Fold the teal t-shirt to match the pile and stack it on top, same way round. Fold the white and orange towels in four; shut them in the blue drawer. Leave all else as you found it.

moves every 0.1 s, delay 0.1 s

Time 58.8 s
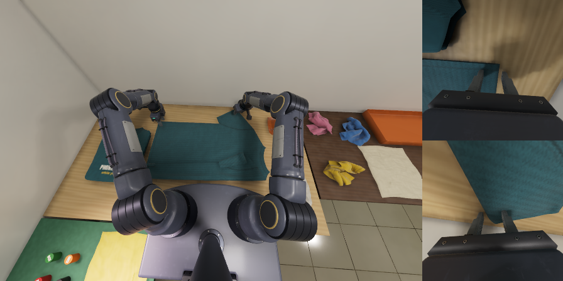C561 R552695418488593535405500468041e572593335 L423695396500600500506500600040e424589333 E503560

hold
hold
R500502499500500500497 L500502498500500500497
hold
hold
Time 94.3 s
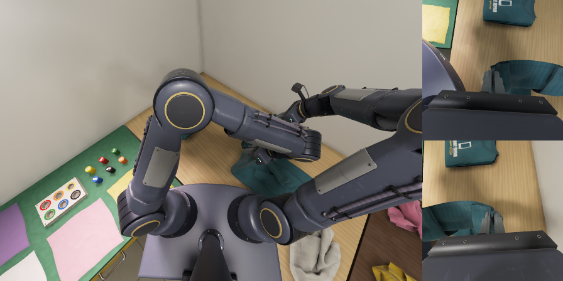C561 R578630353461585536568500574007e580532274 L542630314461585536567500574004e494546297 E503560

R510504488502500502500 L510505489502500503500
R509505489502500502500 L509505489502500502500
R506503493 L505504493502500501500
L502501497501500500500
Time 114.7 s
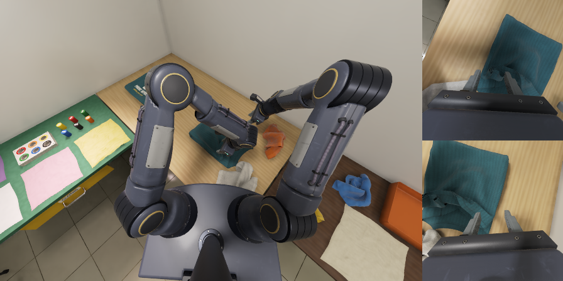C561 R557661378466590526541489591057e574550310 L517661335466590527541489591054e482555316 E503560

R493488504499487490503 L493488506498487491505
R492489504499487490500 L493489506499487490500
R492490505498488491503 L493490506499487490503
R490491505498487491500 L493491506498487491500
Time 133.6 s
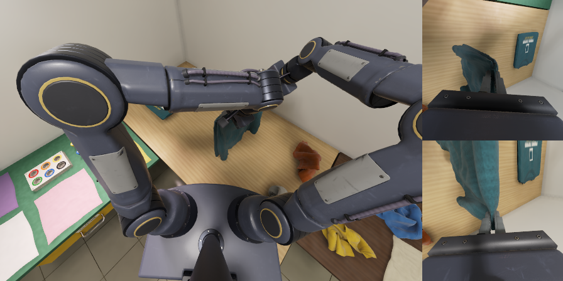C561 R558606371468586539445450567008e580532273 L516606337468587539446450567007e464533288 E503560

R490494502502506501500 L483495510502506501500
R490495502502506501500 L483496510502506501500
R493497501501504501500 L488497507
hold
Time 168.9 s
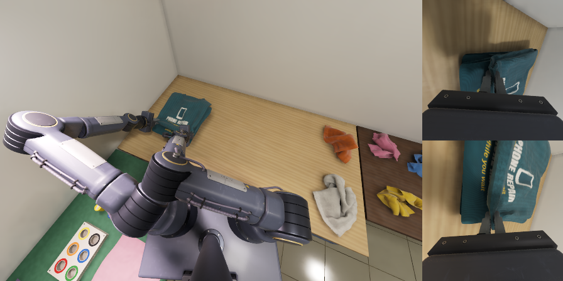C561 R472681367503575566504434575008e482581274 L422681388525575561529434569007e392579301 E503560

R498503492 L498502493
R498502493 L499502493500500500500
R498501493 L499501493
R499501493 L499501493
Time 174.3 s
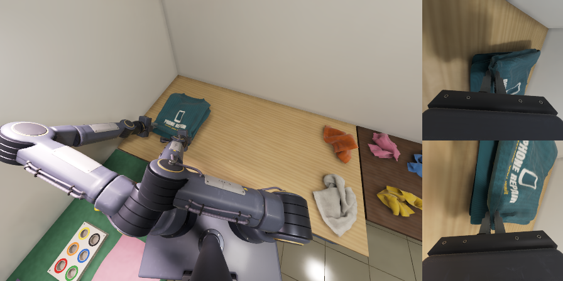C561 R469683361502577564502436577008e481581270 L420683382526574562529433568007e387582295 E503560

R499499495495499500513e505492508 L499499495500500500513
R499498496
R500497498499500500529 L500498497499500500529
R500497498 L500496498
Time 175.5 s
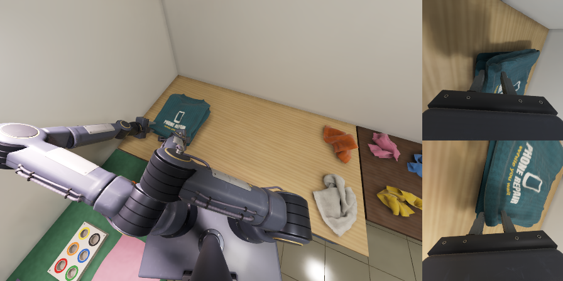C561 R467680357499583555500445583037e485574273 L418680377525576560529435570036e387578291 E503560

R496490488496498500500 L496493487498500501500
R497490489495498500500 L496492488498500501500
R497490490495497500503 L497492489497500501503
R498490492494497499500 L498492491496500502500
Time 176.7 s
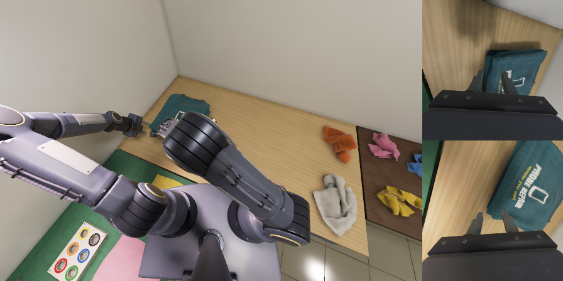C561 R463667347495595532484467593044e500557283 L413668367519587545533451580041e399558288 E503560

R499484496494496499500 L500481496495500503500
R501489498 L500487497496500502500
R501496498498499500500
L500499499
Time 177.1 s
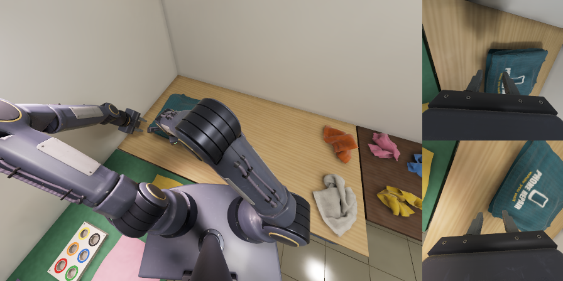C561 R463661346494597524478475594044e505554286 L413661366516590539535457583045e405552287 E503560

R501500499500500500500
hold
R501499499
hold
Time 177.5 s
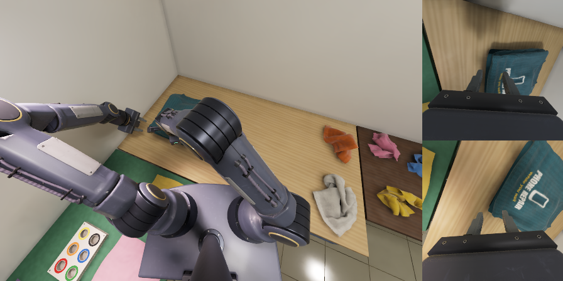C561 R463661346494597524478476594044e506554286 L413661366516591539535458584045e405552287 E503560

hold
hold
R512498499500493499500 L506497500499501500500
R524496498499487498503 L511496500497501501500e510495507
R530495499499484498500 L514494500497501502500e514493509
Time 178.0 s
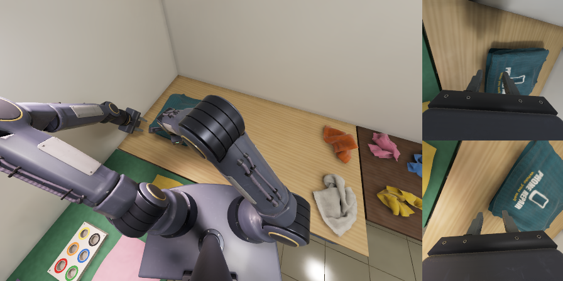C561 R466661346494597523472476593044e507553287 L414661366516591538536459584045e406552288 E503560

R530494499499483498500 L514494500497501503500
R529495498499483498500 L512494500497502502500
R529495498499484498500e530489512 L512494500497502502500
R530495498499484498500 L513494500497501502500
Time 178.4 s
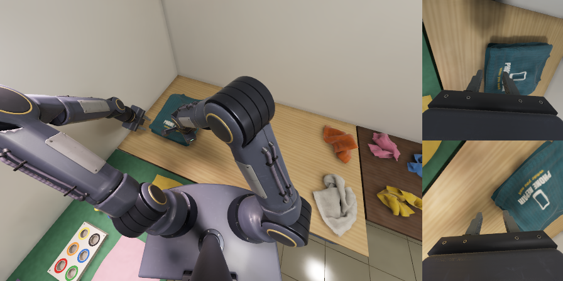C561 R479659346491598519448479583047e521546292 L419658366514593533539464585045e411548291 E503560

R530494498499484498500 L514495500496501502500
R529495498499484497500 L514495500496502502500
R529495498499484497500 L513495500497502502500
R529495498499483498500 L513494500497502502500
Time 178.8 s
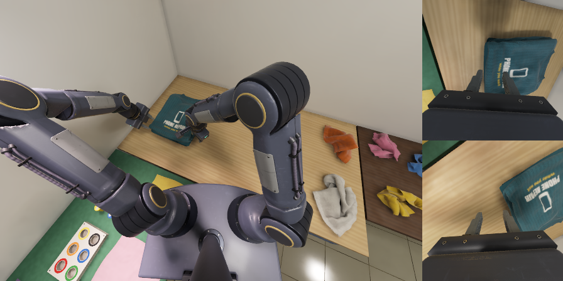C561 R489657345491598517431482570047e530543295 L424657367512595528542469586045e414547293 E503560

R530495499499483498500 L513494500497501502500
R529495499499484498500 L514494500497501502500
R528495498499485497500 L513495500497501502503
R529494498499484497500 L513495500497502501500
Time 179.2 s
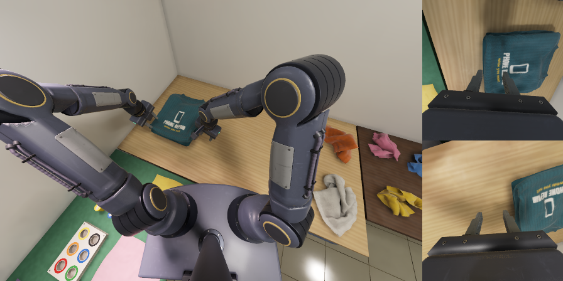C561 R501655345490599513416485552047e542540297 L429655367510597524544474586045e418546294 E503560

R529495498499484498500 L513495500496502501500
R530495498499484498500 L513494500496502502500
R530495498499484498500 L513494500497501502500
R530495498499483497500 L513494500497501502500
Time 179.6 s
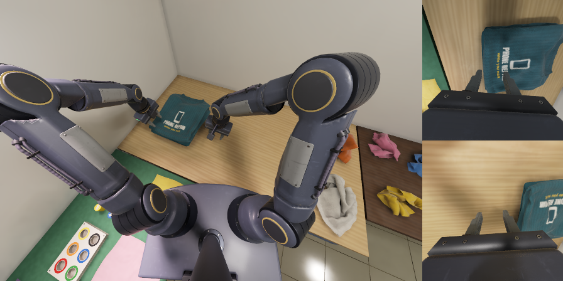C561 R513653345491599509406488532047e553539297 L434653367508598518547480586048e420545296 E503560

R529495498499483497500 L513495500497502502500
R529495498499483498500 L513495500497502502500
R529495499499484498503 L513495500497501502500
R529495499499484498500 L513494500497501502500
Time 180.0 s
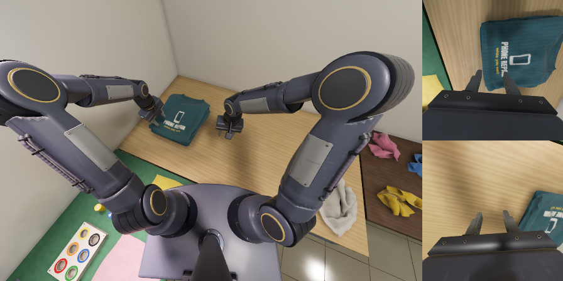C561 R525651344492600506401492508047e563538296 L439651368506599514549485586048e423545298 E503560

R529495499499484497500 L513495500497502502500
R529495498499484497500 L513495500496502501500
R529495498499484498500 L513495500496501501500
R529495498499484498500 L513494500497501502500
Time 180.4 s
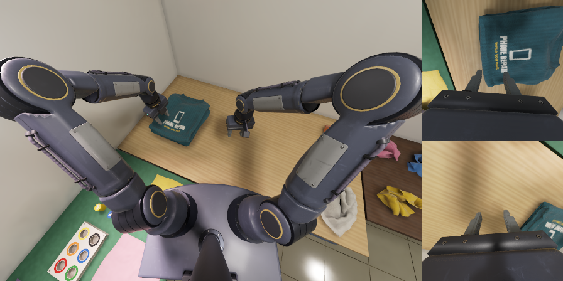C561 R537649344495600503401495485050e571538294 L444649368504600508551491586048e425545301 E503560

R528495498499484498500 L513495499497502502500
R529495498499483497500 L513495500497502502500
R529495499499483497500 L513495500497501502503
R529495499500484497500 L513494500497501502500
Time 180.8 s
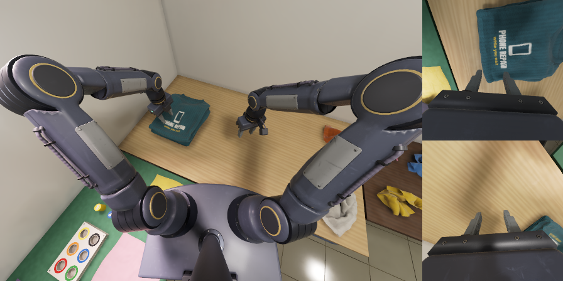C561 R548648344498600500407498462050e577538291 L449647369501600504553496585048e428546303 E503560

R527495498500485498500 L512495500497502501500
R518497498499490499500 L507497499
L503498499499500500500
hold
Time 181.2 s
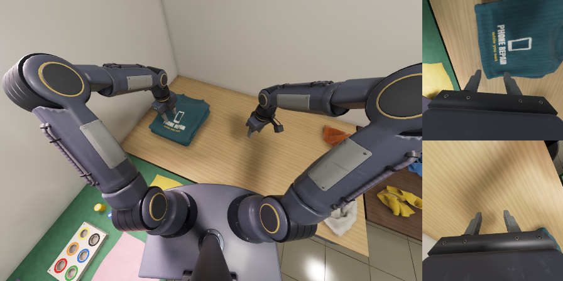C561 R557646344499600499416499446050e582538288 L453646369500600500554500584051e430546306 E503560

hold
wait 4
R499499499
hold
hold
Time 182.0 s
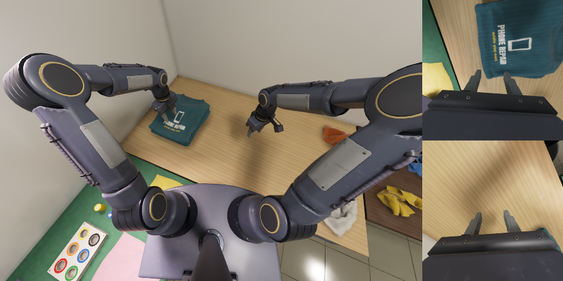C561 R557646344500600499415499447050e581538288 L453646369500600500554500584051e431546306 E503560

hold
B499498499
B497493497
B493486493
R502500498501500500500 B488477490
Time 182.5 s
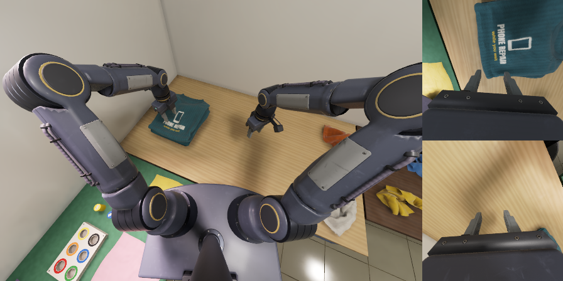C561 R557646344500600499415499447050e582538288 L454646369500600500554500584051e431546305 E503560

R502500498 B484469486
B480462483
B477457480
B474451477
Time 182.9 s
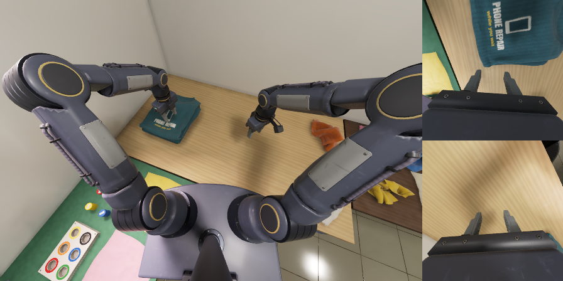C561 R557646344500600500415500447050e582538288 L454646369500600500554500584051e431546305 E503560

L501499499 B472447475
B469441472
B467438471
B466436470
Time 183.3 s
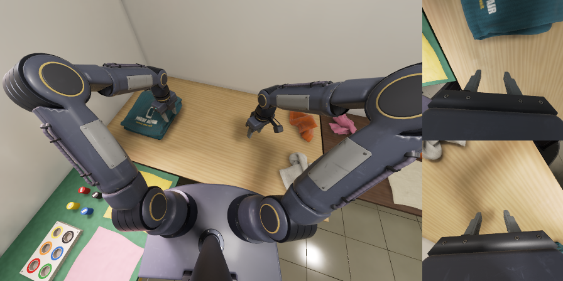C561 R557646344500600500415500447050e582538288 L453646369500600500554500584051e431546305 E503560

B465434469
B465434469
B466437470
B466438471
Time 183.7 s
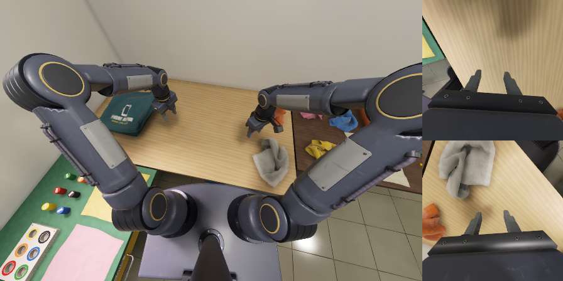C561 R557646344500600500415500447050e581538288 L453646369500600500554500584051e430546306 E503560

B468440472
B469442473
B472448476
B475453478
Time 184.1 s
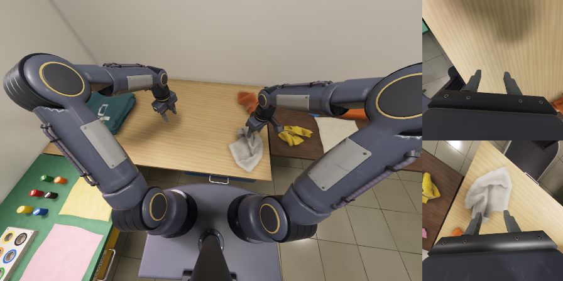C561 R556646344500600500415500447050e581538288 L453646369500600500554500584051e430546306 E503560

B478458481
B482465483
B486472487
B490481491
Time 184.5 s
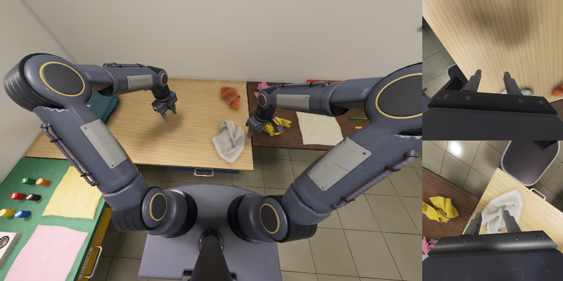C561 R557646344500600500415500447050e581538288 L453646369500600500554500584051e430546306 E503560

B494488495
hold
hold
hold
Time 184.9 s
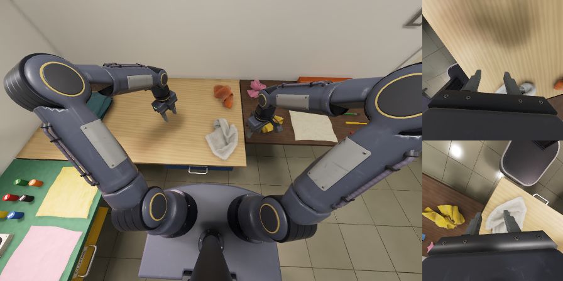C561 R556646344500600500415500447050e581538289 L453646369500600500554500584051e430546306 E503560

hold
hold
hold
hold
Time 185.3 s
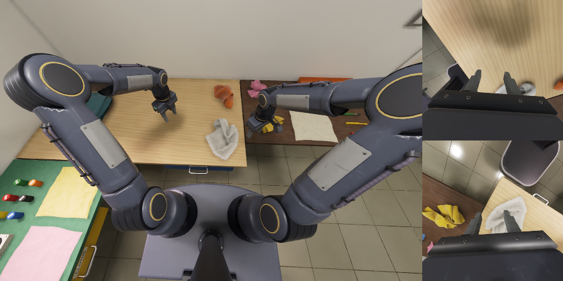C561 R557646344500600500415500447050e581538288 L453646369500600500554500584051e431546306 E503560

R500501508 L509503495500495500500
R501502517500499500500 L518506491500490500500
R501503522 L523508489500487500500
R500503522500498500500 L523508488500487500500
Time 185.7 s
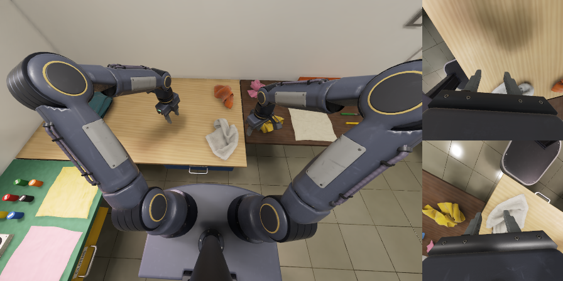C561 R557647349500600500416500446050e581539291 L458648367500600500546500589051e432546306 E503560

R500504520 L522508488500487500500
R500504520 L522507489500487500497
R499504520501499500500 L523508489500487500500
R499504519501498500497 L523507489500487500500
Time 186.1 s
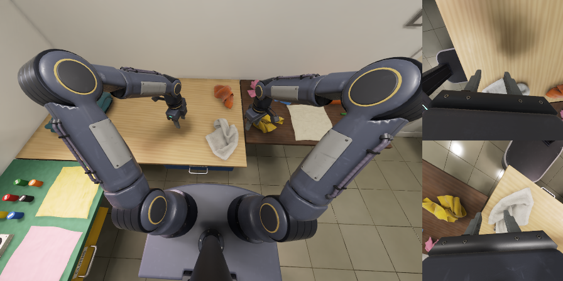C561 R557649358500600500417500445050e580543298 L467651363500600500529500596051e437545307 E503560

R499505517 L522507488500488500500
R498505516500499500500 L522507489500488500500
R498506515500499500500 L522508489500487500500
R498506515 L523508489500487500500
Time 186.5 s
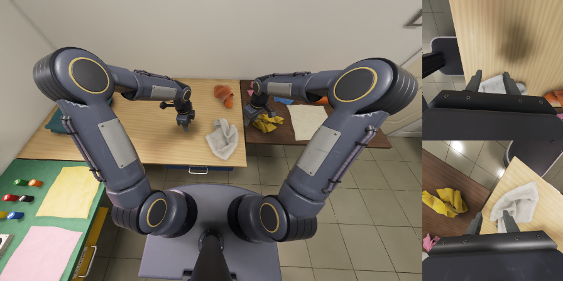C561 R556651365500600500418500443047e579546304 L476655358500600500511500599048e443545309 E503560

R498505513501499500500 L522508489500487500500
R497505512 L521508489500488500500
R497506511500501500500 L521507489500488500500
R497507510500504500500 L522507489500487500500
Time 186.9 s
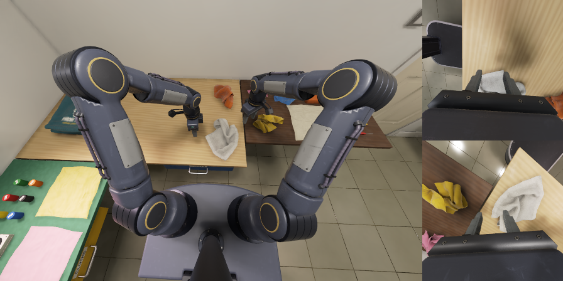C561 R555654371500600500418500442047e577550309 L486658354500600500492500600048e450545310 E503560

R497507509500506500500 L523508489500487499500
R496507509500506500500 L523508488500487499500
R495508510500506500500 L522508489500487500500
R495508509501506500500 L521507489500488500500
